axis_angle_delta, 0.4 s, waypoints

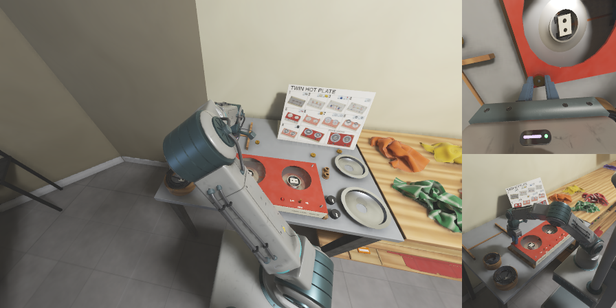R 492 242 77, -1 -1 -100, -99 14 0, 23. Base. Camera 1 164 633, 65 11 -75, 17 -99 0

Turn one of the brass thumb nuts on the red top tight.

position: 0.0 -0.1 0.0; rotation: -0.03 -0.02 1.00 0.5; gripper: 3.4
base: 0.0 0.0 0.0
